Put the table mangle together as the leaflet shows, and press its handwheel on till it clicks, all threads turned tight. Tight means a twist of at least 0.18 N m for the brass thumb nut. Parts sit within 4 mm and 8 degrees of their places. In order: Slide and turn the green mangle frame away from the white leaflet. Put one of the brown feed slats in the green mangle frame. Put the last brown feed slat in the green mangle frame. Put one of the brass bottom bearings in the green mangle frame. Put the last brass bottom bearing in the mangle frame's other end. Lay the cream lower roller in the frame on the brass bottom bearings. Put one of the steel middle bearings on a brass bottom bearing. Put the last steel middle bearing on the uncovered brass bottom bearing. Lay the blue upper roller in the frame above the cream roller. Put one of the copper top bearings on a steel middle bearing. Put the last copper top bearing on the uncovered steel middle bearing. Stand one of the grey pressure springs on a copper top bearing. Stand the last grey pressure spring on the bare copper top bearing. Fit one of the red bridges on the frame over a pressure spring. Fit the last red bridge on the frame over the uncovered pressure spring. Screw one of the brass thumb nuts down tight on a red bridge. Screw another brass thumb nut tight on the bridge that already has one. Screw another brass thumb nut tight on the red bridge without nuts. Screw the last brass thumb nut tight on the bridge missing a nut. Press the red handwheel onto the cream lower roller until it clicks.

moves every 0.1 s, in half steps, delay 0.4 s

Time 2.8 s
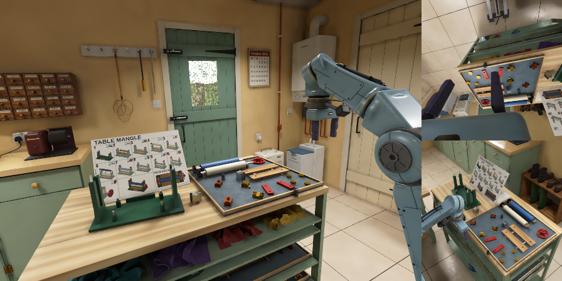C512 R579538399500600500408500461072e588531330

hold
B502500503
B507500512
B515500524
B523500536
B530499546
B535497556
B539496564
B542494570
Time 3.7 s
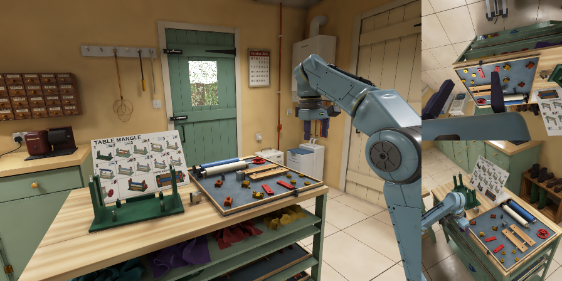C512 R569538402500600500411500455072e582531335

B544491574
B545489577
B543486577
B539484575
B535484571
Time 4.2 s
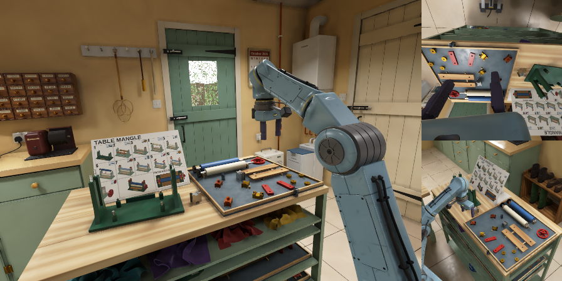C512 R534538412500600500424500435072e563531350

B532483568
B527484560
B521486551
B516488542
B508494531
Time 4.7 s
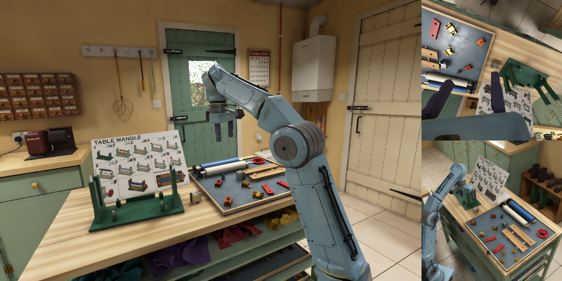C512 R497539414500600500445500416072e543531362

B501499519
B498501508
hold
hold
hold
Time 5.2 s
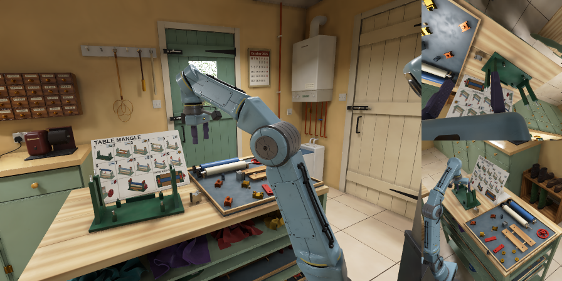C512 R483538409500600500458500409072e536531364

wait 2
R500496500
R500488500e500488500
R500478500e502474499
R500470500e502466499
R500464500e500464500
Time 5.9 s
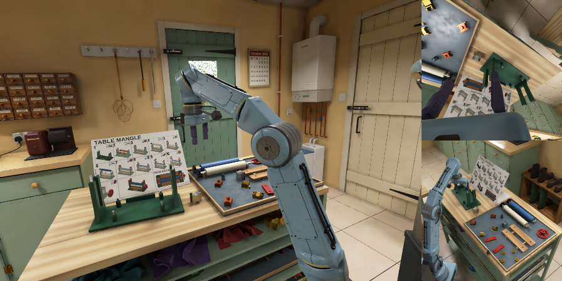C512 R483538408500600500458500409072e535531364

R500454500e497462503
R500448500e491462506
R498452501e493462504
R498458501e498460501
R500460500e502458499
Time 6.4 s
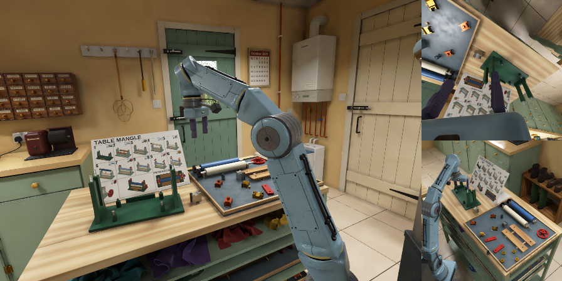C512 R483529408500600500458500409072e535522364

R502456499e500458500
R500458500e500458500
R498460501e500458500
R500458500e500458500
R500460500e500460500
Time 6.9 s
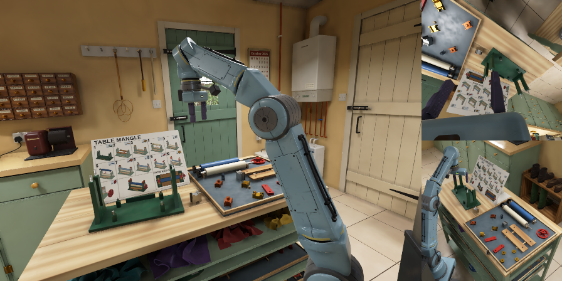C512 R483518408500600500458500409072e535511364

R500458500e498460501
R500460500e500460500
R500462500e502460499
R500460500e500460500
R500460500e500458500
